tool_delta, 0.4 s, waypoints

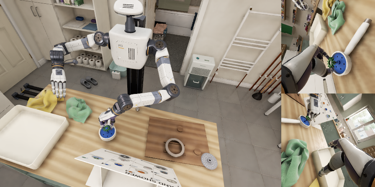R -463 652 614, -16 91 -37, 48 -26 -84, 96, tips 15 -12 123, 21 106 124, 4 106 125, -13 107 122, -28 104 102. L -172 762 434, -6 93 -37, 99 1 -15, 23, tips 15 -21 124, 15 -72 125, 6 -45 65, -10 -42 58, -22 -41 52. Base. Camera 845, 3 73 69, 100 -4 0

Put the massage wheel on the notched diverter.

R500500500t500500500r500500500 L501501504500499499493t500496499i500505499m500500502r500500502l501500501 B500500500
